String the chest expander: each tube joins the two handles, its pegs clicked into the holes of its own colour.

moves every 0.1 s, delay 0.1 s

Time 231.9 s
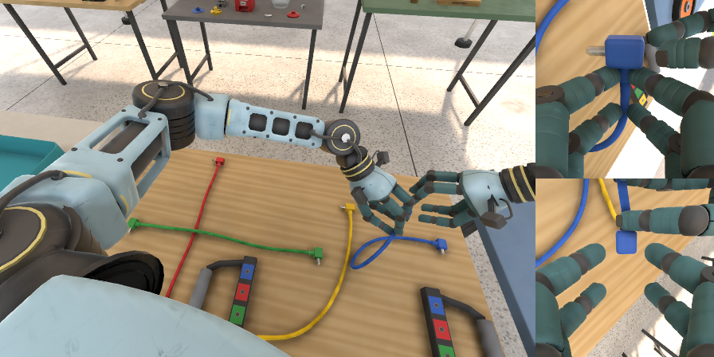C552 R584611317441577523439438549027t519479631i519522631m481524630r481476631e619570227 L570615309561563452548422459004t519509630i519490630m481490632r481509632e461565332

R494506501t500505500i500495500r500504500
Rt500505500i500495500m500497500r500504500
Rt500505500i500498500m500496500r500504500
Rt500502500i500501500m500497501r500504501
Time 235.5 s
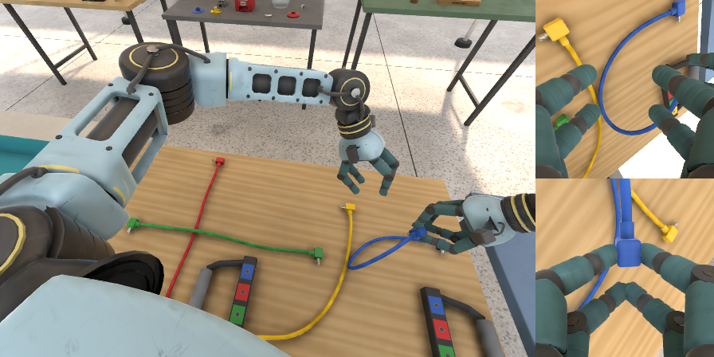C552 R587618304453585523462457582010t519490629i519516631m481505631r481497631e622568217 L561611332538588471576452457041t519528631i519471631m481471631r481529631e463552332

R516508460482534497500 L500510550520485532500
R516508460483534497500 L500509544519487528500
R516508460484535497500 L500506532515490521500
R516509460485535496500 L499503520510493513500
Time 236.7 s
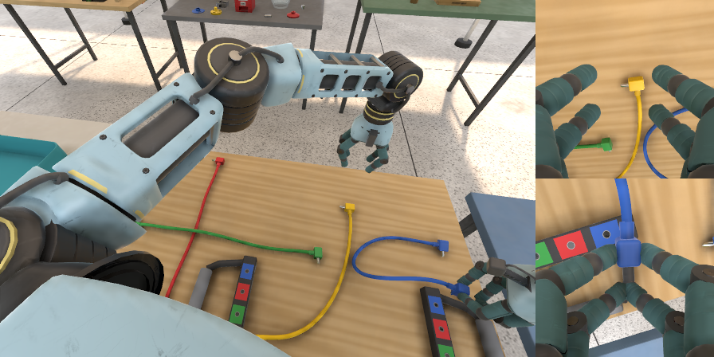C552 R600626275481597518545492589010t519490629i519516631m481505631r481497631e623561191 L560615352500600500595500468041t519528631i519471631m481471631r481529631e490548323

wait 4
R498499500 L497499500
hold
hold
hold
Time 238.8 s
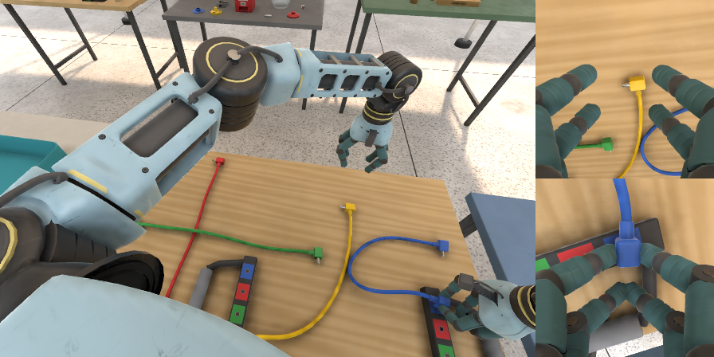C552 R596638272484597517546493588010t519489629i519515630m481505631r481497631e623564192 L560615352500600500595500468041t519528631i519471631m481471631r481529631e490547323

R499516499t500535473i500450450
hold
R499507499
R499502500
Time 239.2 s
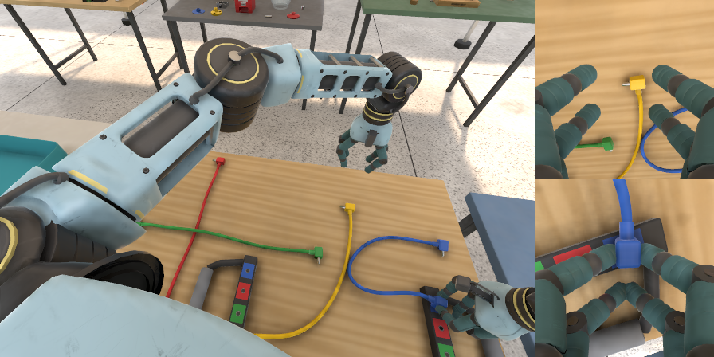C552 R597640273483597518546492588010t519489628i519516630m481505631r481497631e623565192 L560615352500600500595500468041t519528631i519471631m481471631r481529631e491548324

R499497500
R499493500e501496504
R499493499
R498493499
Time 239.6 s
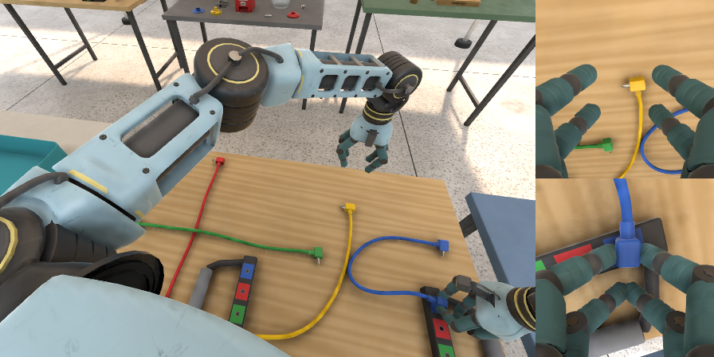C552 R596639272483597516546493589010t519489628i519516630m481505631r481497631e623565192 L560615352500600500595500468041t519528631i519471631m481471631r481529631e490548323

hold
hold
hold
hold
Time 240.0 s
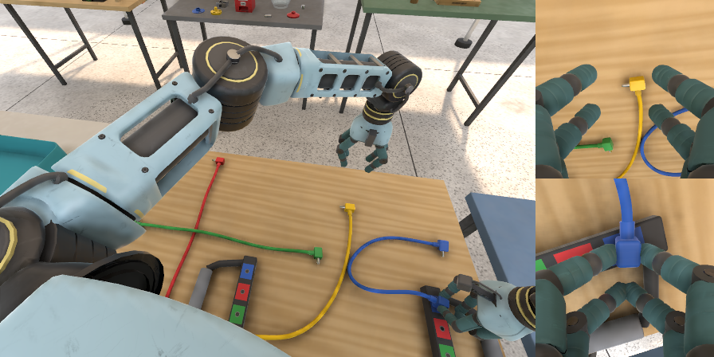C552 R596638272484597516546493589010t519489628i519516630m481505631r481497631e623564192 L560615352500600500595500468041t519528631i519471631m481471631r481529631e490547323

R499501500t500520489i500467481m500467476r500532476 L498504489500499500500
R499503500t499500500i500501500m500499500r500499500 L497508478500497500500
R499504499t500498500i500502500m500502500r500498500 L497514462500493500500e491492503
R499503499t500496500i500504500m500504500r500496500 L497520451500491499500
R499500499t500492500i500506499m500512499r500489499 L496528447500490499500
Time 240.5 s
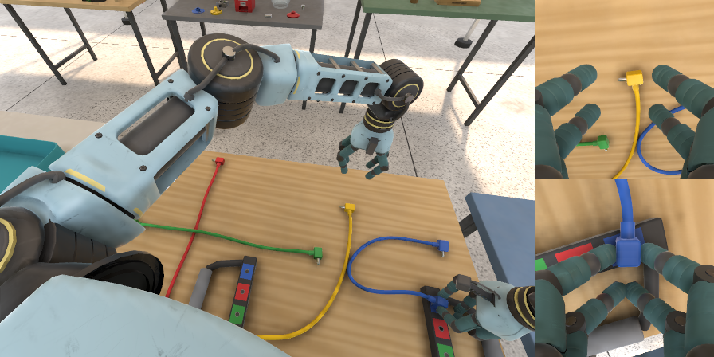C552 R596639272484597516546493588016t519487629i519519631m481508632r481493632e623564192 L560618344500600500596500472041t519528631i519471631m481471631r481529631e487545324

R500496499t500490502i500507500m500512500r500486500 L496535451500490500500
R501488498t500496502i500503501m500510500r500489500 L497540464499492500500
R502481497i500498501 L498541478499495500500
R502479496 L498536489
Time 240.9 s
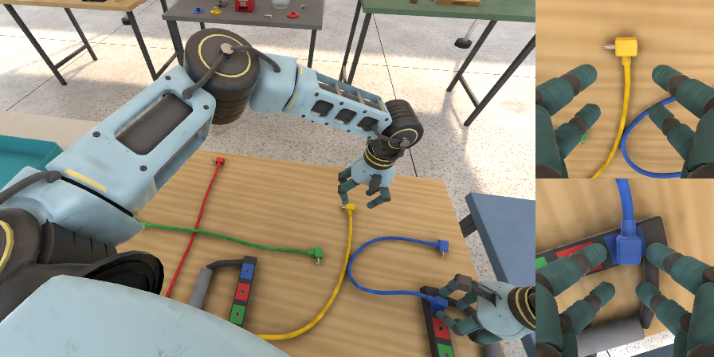C552 R597637272484597516546493589029t519479631i519524631m481519631r481481632e623563191 L559630330500600501598500482041t519528631i519471631m481471631r481529631e488548324

R501482497i500497500 L498527496
R500488498 L498516498
hold
hold
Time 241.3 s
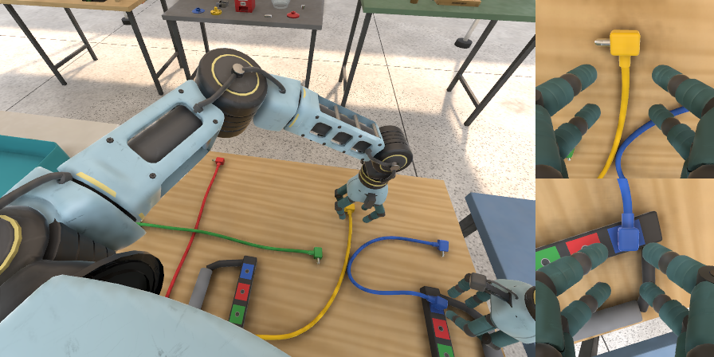C552 R597632271484597516546493588025t519480631i519521631m481521631r481480631e623561189 L559638328500600500599500484041t519528631i519471631m481471631r481529631e489552324

L499500500
hold
hold
Rt500491501i500508500m500509500r500491500 L498504498t500495500i500505500m500505500r500495500
L498510497
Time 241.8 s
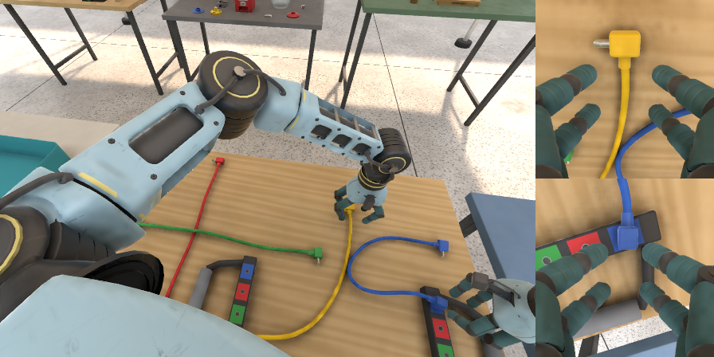C552 R597632271484597516546493589029t519478631i519523631m481522632r481478632e623561189 L559639328500600500599500484039t519527631i519472631m481472631r481528631e489552324

Rt500493500i500507500 L498516496t500495500i500505500m500505500r500495500
L498518497500501500500t500495500i500505500m500505500r500495500
L498516499t500495500i500505500m500505500r500495500
L499511501t500495500i500505500m500505500r500495500
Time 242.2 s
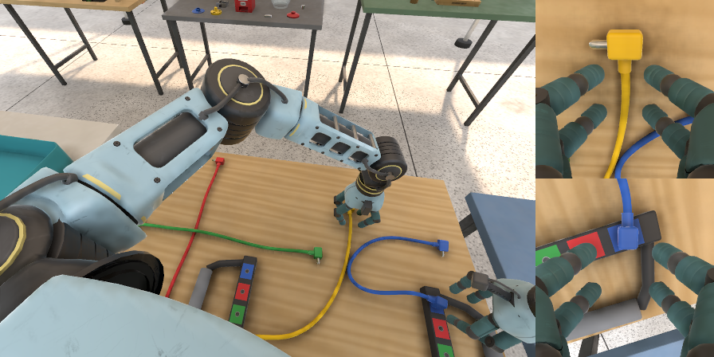C552 R597632271484597516546493589042t519471631i519529631m481529632r481471632e623561189 L559644327500600500599500483028t519521631i519477631m481477631r481523631e490554323

L499507503t500495500i500505500m500505500r500495500
L500503505t500495500i500505500m500505500r500495500
L499501505t500495500i500505500m500505500r500496500
L499500505t500495500i500505500m500505500r500496500
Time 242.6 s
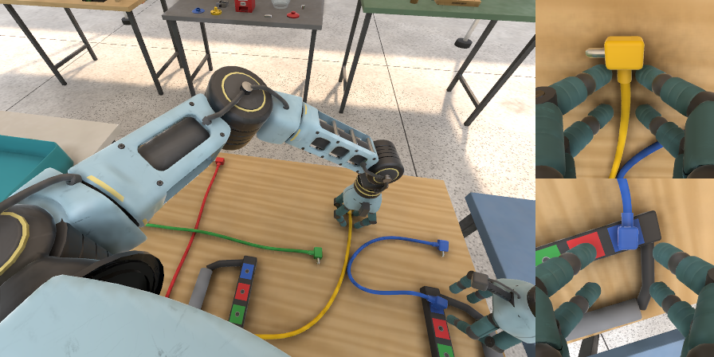C552 R597632271484597516546493589042t519471631i519529631m481530632r481471632e623562189 L559646329500600500598500483016t519515631i519483631m481483631r481517631e491557323

Lt500495500i500505500m500505500r500496500
L499500502t500495500i500505500m500505500r500496500
Lt500495500i500505500m500505500r500496500
Lt500495500i500505500m500505500r500496500
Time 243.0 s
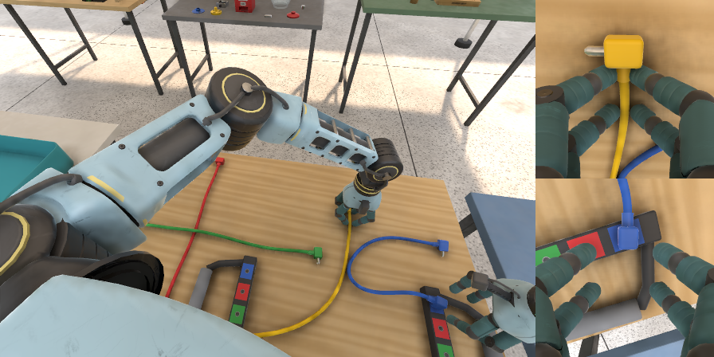C552 R597632271484597516546493589042t519471631i519529631m481530632r481471632e623562189 L559646330500600500598500483006t518510631i519487631m481489631r481512631e491557323

Lt500494499i500506499m500505500r500495500
Lt500493499i500507499m500506500r500494500
L499499500t500497499i500503499m500507499r500493499
R499498500 L498497500m500506499r500492499
R499495502501497501500 L498491500t500487494i500517492m500517492r500483492
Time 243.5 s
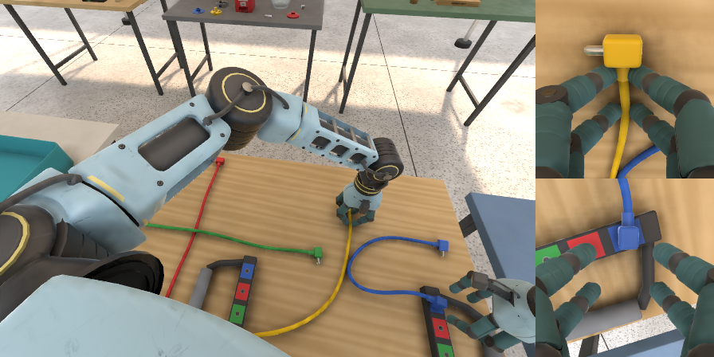C552 R597632271484597516546493589042t519471631i519529631m481530632r481471632e623562190 L559646330500600500598500483005t518509633i519487633m481490633r481512633e491557323

R498490504503492501500 L499483499500500498500t500472483i500539474m500539472r500462473
R498481508507483502500 L500475496499503493500t500466476i500546462m500546460r500455461
R497473512511474504500 L501468492497506485500t500471481i500541471m500540469r500460470
R496467517514468505500 L501463487495511477500t500474484i500537476m500536474r500464475
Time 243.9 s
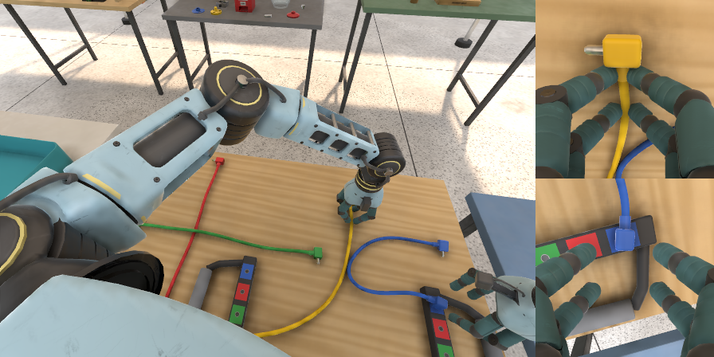C552 R597628273480596518536490593042t519471631i519529631m481530632r481471632e623561189 L559641329504600500598496481003t518508632i519488632m481491633r481510633e486552325

R495465521516465505500 L503460482493514471500t500471481i500541470m500541468r500459469
R495468526517465504500 L506461476490518468500t500467477i500545463m500545461r500455462
R494471530519465503500 L509465468488520468500t500464473i500548456m500548454r500452455
R494474533520466503500 L513471461487522469500t500462469i500551449m500550447r500450448
